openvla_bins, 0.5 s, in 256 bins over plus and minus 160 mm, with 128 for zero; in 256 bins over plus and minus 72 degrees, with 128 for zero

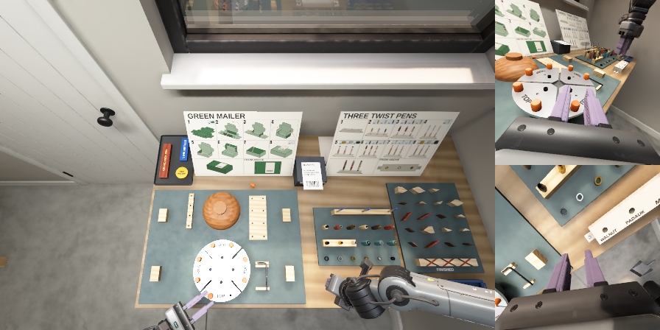R 280 390 741, 0 36 93, 89 43 -17, 27. L -130 435 746, 79 -47 38, 59 76 -28, 27. Base. Head 0 69. Camera 1813, 0 -36 -93

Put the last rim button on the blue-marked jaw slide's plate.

128 128 128 128 128 128 74 128 124 118 128 128 128 72 128 128 128 128 128
